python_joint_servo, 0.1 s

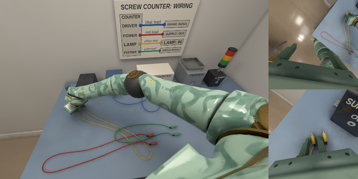R joints 81 -4 -106 49 -127 51 -152, 633 53 16, 45 21 -87, 43 -90 0, 25. L joints 143 64 -109 111 164 -131 95, 396 325 384, 0 0 -100, 0 -100 0, 110. Torso joints 322. Base. Head -31 46. Camera 141 -42 559, 59 -36 -72, -52 -85 0
right.servo_j([1.416, -0.063, -1.850, 0.847, -2.220, 0.885, -2.645])
right.gripper.move(0.025)
left.servo_j([2.495, 1.116, -1.897, 1.939, 2.860, -2.286, 1.656])
left.gripper.move(0.110)
torso.move(0.322)
base.move(0.000, 0.000, 0.000)
head.move(-0.549, 0.802)

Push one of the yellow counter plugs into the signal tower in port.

right.servo_j([1.415, -0.062, -1.850, 0.847, -2.219, 0.884, -2.645])
right.gripper.move(0.000)
